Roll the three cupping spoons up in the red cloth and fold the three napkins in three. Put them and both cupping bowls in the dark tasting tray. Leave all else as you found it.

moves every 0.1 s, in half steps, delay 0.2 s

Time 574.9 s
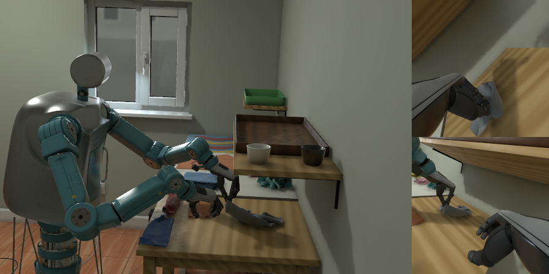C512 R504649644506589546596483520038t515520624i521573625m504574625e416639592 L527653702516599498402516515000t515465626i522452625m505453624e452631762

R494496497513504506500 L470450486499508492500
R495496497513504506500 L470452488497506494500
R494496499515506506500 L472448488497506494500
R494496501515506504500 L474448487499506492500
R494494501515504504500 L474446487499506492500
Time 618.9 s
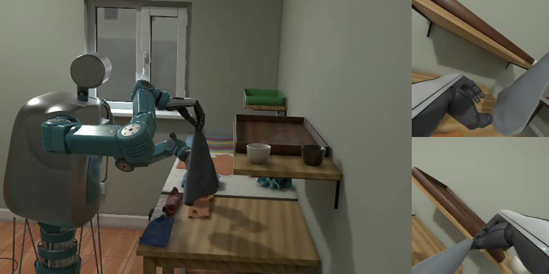C512 R496581671553585503585447506000t514543625i520552626m504547626e452581600 L496633715495537407400505507037t515479624i521427626m504427626e417645797

hold
hold
hold
hold
hold
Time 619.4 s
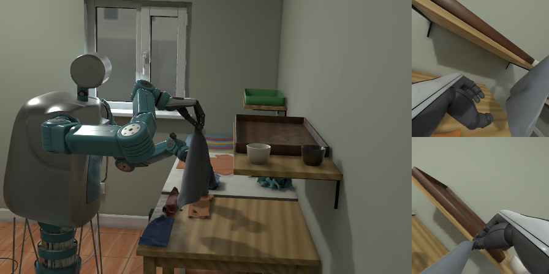C512 R496581671553585503585447506000t514543625i520552626m504547626e452581600 L496633715495537407400505507037t515479624i521427626m504427626e417645797

hold
hold
hold
hold
hold
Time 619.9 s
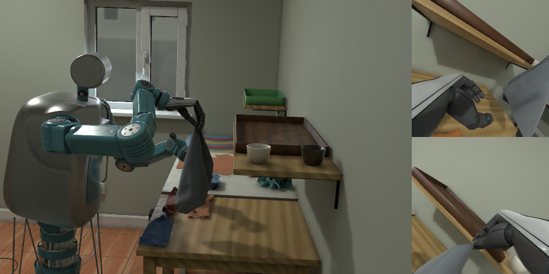C512 R496581671553585503585447506000t514543625i520552626m504547626e452581600 L496633715495537407400505507037t515479624i521427626m504427626e417645797

hold
hold
hold
hold
hold
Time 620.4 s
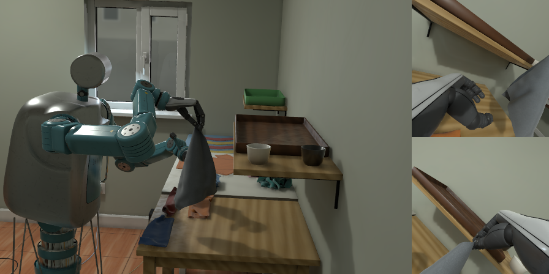C512 R496581671553585503585447506000t514543625i520552626m504547626e452581600 L496633715495537407400505507037t515479624i521427626m504427626e417645797

hold
hold
hold
hold
hold
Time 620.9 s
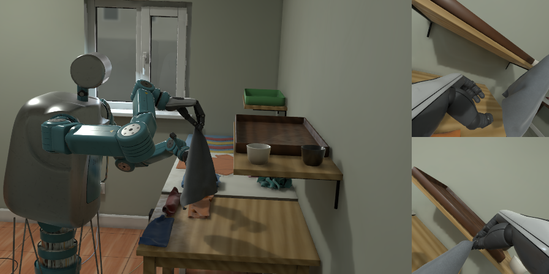C512 R496581671553585503585447506000t514543625i520552626m504547626e452581600 L496633715495537407400505507037t515479624i521427626m504427626e417645797

hold
hold
hold
hold
hold
